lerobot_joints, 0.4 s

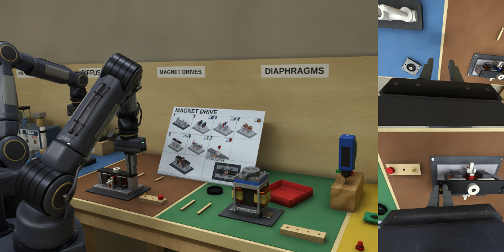R joints -22 47 22 90 -35 65 -145, 432 50 90, 0 0 -100, -42 91 0, 8. L joints 15 9 -4 94 -19 71 7, 402 400 182, 0 0 -100, 35 -94 0, 35. Torso joints 509. Base. Camera -183 -1082 499, 60 77 -20, 78 -62 -4
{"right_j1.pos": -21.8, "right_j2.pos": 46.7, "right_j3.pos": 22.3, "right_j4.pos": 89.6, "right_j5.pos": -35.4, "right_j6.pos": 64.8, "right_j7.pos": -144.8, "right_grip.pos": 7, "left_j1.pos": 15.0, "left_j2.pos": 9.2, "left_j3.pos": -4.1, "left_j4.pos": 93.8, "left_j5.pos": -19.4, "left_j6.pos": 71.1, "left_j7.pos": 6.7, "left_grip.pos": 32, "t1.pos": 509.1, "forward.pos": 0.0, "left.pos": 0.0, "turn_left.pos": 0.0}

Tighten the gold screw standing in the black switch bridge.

{"right_j1.pos": -22.9, "right_j2.pos": 46.3, "right_j3.pos": 20.4, "right_j4.pos": 89.8, "right_j5.pos": -34.0, "right_j6.pos": 63.8, "right_j7.pos": -136.7, "right_grip.pos": 5, "left_j1.pos": 15.0, "left_j2.pos": 9.3, "left_j3.pos": -4.1, "left_j4.pos": 93.8, "left_j5.pos": -19.4, "left_j6.pos": 71.1, "left_j7.pos": 6.7, "left_grip.pos": 32, "t1.pos": 509.1, "forward.pos": 0.0, "left.pos": 0.0, "turn_left.pos": 0.0}
